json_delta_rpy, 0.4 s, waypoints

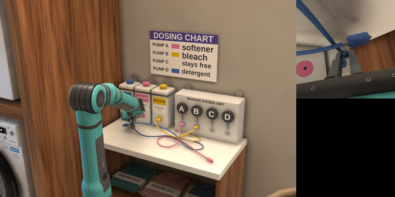R 596 300 53, 41 68 -61, -85 52 1, 16. Camera -843 -1021 859, 74 59 -33, 62 -78 -3

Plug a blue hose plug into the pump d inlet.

{"arm": {"position": {"x": 16.7, "y": -143.6, "z": 51.3}, "rotation": {"roll": 0.5, "pitch": -0.4, "yaw": -12.8}, "grip": 0.00}}
